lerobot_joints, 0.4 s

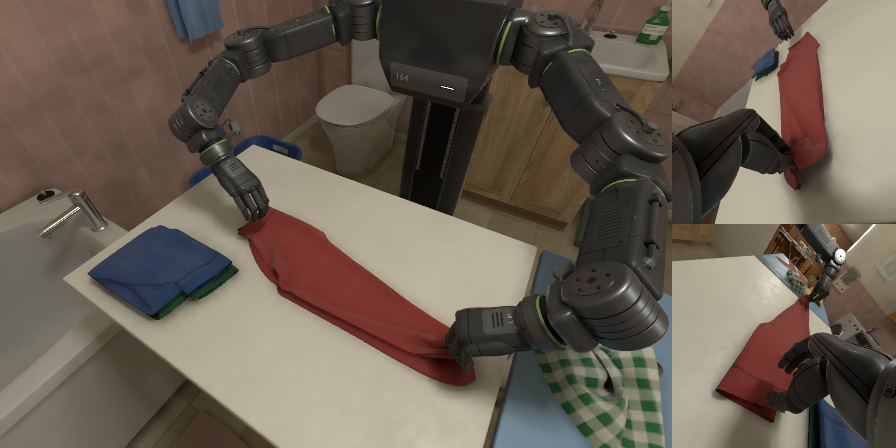R joints 77 40 -81 70 118 -66 -65, 587 -157 58, 1 8 -100, 9 99 8, 34, tips 13 16 104, 18 62 105, 4 63 105, -11 63 103, -23 65 91. L joints 74 41 -67 44 110 -76 -73, 634 313 54, 1 -4 -100, -36 93 -4, 0, tips 11 -31 106, 14 -44 106, 4 -43 106, -10 -38 102, -23 -39 92. Torso joints 639. Base. Camera 923 292 540, -57 -41 -71, -57 82 -2
{"right_j1.pos": 77.0, "right_j2.pos": 40.0, "right_j3.pos": -80.9, "right_j4.pos": 69.6, "right_j5.pos": 117.6, "right_j6.pos": -65.5, "right_j7.pos": -65.2, "right_grip.pos": 42, "right_thumb_x.pos": 12.5, "right_thumb_y.pos": 16.4, "right_thumb_z.pos": 104.1, "right_index_x.pos": 17.5, "right_index_y.pos": 62.2, "right_index_z.pos": 104.9, "right_middle_x.pos": 3.7, "right_middle_y.pos": 63.0, "right_middle_z.pos": 105.0, "right_ring_x.pos": -10.8, "right_ring_y.pos": 62.9, "right_ring_z.pos": 102.6, "right_little_x.pos": -23.4, "right_little_y.pos": 64.5, "right_little_z.pos": 91.4, "left_j1.pos": 73.8, "left_j2.pos": 40.7, "left_j3.pos": -67.3, "left_j4.pos": 43.8, "left_j5.pos": 110.3, "left_j6.pos": -75.8, "left_j7.pos": -73.4, "left_grip.pos": 0, "left_thumb_x.pos": 11.4, "left_thumb_y.pos": -31.2, "left_thumb_z.pos": 105.6, "left_index_x.pos": 14.2, "left_index_y.pos": -43.6, "left_index_z.pos": 105.7, "left_middle_x.pos": 4.0, "left_middle_y.pos": -42.9, "left_middle_z.pos": 105.6, "left_ring_x.pos": -10.4, "left_ring_y.pos": -38.1, "left_ring_z.pos": 102.1, "left_little_x.pos": -22.8, "left_little_y.pos": -39.4, "left_little_z.pos": 92.1, "t1.pos": 639.5, "forward.pos": 0.0, "left.pos": 0.0, "turn_left.pos": 0.0}

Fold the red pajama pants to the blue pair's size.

{"right_j1.pos": 77.0, "right_j2.pos": 39.9, "right_j3.pos": -80.9, "right_j4.pos": 69.7, "right_j5.pos": 117.6, "right_j6.pos": -65.5, "right_j7.pos": -65.2, "right_grip.pos": 42, "right_thumb_x.pos": 12.6, "right_thumb_y.pos": 16.2, "right_thumb_z.pos": 104.1, "right_index_x.pos": 17.5, "right_index_y.pos": 62.2, "right_index_z.pos": 104.8, "right_middle_x.pos": 3.7, "right_middle_y.pos": 63.0, "right_middle_z.pos": 104.9, "right_ring_x.pos": -10.8, "right_ring_y.pos": 63.0, "right_ring_z.pos": 102.5, "right_little_x.pos": -23.3, "right_little_y.pos": 64.7, "right_little_z.pos": 91.4, "left_j1.pos": 74.4, "left_j2.pos": 41.2, "left_j3.pos": -68.4, "left_j4.pos": 44.9, "left_j5.pos": 111.1, "left_j6.pos": -75.6, "left_j7.pos": -72.6, "left_grip.pos": 0, "left_thumb_x.pos": 14.3, "left_thumb_y.pos": -53.3, "left_thumb_z.pos": 96.9, "left_index_x.pos": 15.9, "left_index_y.pos": -30.0, "left_index_z.pos": 100.8, "left_middle_x.pos": 4.2, "left_middle_y.pos": -36.8, "left_middle_z.pos": 102.4, "left_ring_x.pos": -10.4, "left_ring_y.pos": -38.0, "left_ring_z.pos": 102.1, "left_little_x.pos": -22.7, "left_little_y.pos": -39.3, "left_little_z.pos": 92.1, "t1.pos": 639.5, "forward.pos": 0.0, "left.pos": 0.0, "turn_left.pos": 0.0}
